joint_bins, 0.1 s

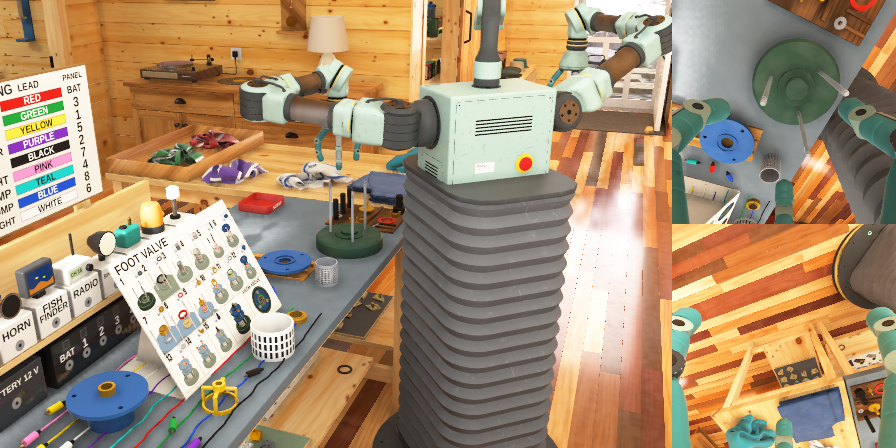R joints -8 117 15 98 -100 112 67, 373 -501 1169, 0 0 -100, 0 100 0, 142, tips 0 -82 147, 71 41 147, -71 41 147. L joints 98 55 -88 124 -119 115 -46, 401 246 1044, 0 -1 -100, 22 -98 1, 101, tips 0 59 147, 50 -29 146, -50 -29 146. Torso joints 395. Base. Camera -1446 851 1601, 89 -29 -36, -31 -95 -1

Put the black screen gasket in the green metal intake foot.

128 128 128 128 128 128 128 255 128 128 128 128 128 128 128 128 128 127 138 124 124 125 126 118 181 128 128 128 128 128 128 128 128 128 128 128 128 128
